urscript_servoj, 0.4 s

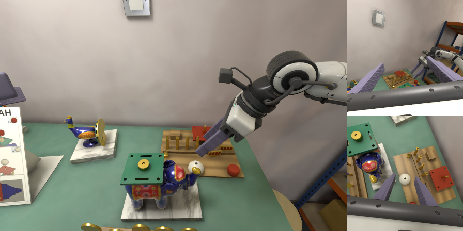R joints 111 68 -97 126 -81 68 11, 434 -188 152, 32 35 -88, 74 -67 0, 57. L joints 36 34 21 139 -84 81 26, 379 143 380, 51 -86 -7, -78 -49 38, 128. Torso joints 215. Base. Camera 156 -22 462, 80 -21 -56, -25 -97 0
servoj([1.9356, 1.1861, -1.6879, 2.1921, -1.4187, 1.1846, 0.1873]) # right
rq_move(141) # right
servoj([0.6240, 0.5917, 0.3638, 2.4176, -1.4622, 1.4148, 0.4471]) # left
rq_move(0) # left
set_torso([0.215])
set_base([0.000, 0.000, 0.0000])

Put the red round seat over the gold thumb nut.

servoj([1.7751, 1.7292, -1.7470, 2.3330, -1.4347, 0.8504, -0.2013]) # right
servoj([0.6236, 0.5923, 0.3635, 2.4182, -1.4638, 1.4147, 0.4479]) # left
